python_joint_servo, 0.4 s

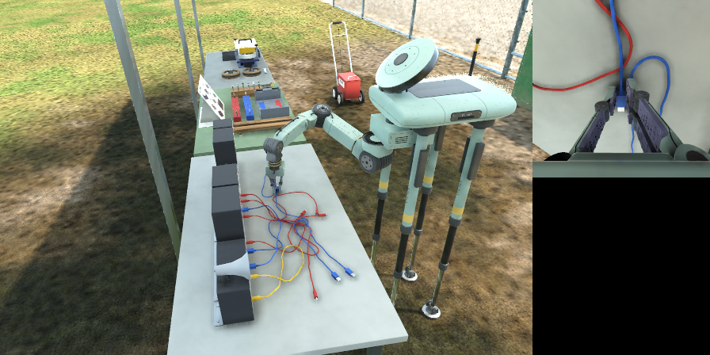R joints 64 108 -88 111 104 -92 153, 670 -84 844, -4 -12 -99, 96 -29 0, 15. Torso joints 572. Base. Camera 831 1345 1808, -7 -85 -53, -99 12 -7
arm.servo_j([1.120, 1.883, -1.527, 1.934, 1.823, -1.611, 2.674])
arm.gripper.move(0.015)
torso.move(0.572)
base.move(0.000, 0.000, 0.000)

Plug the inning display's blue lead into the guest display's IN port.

arm.servo_j([1.120, 1.892, -1.501, 1.918, 1.834, -1.632, 2.612])
arm.gripper.move(0.000)
